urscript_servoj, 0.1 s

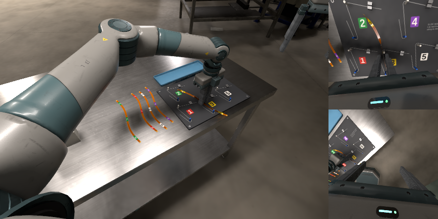R joints 107 23 -97 49 -78 100 -154, 777 -265 1142, 0 0 -100, 0 -100 0, 128. L joints 91 10 -106 68 -84 76 -69, 706 24 873, -1 1 -100, 81 -59 -1, 16. Torso joints 705. Camera 132 24 1428, 63 21 -75, 32 -95 0
servoj([1.8732, 0.4053, -1.6905, 0.8515, -1.3637, 1.7514, -2.6916]) # right
rq_move(0) # right
servoj([1.5824, 0.1704, -1.8498, 1.1877, -1.4575, 1.3241, -1.1966]) # left
rq_move(222) # left
set_torso([0.705])

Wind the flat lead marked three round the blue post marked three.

servoj([1.8734, 0.4060, -1.6904, 0.8524, -1.3636, 1.7513, -2.6915]) # right
servoj([1.6128, 0.1350, -1.8262, 1.1780, -1.4353, 1.3552, -1.1927]) # left
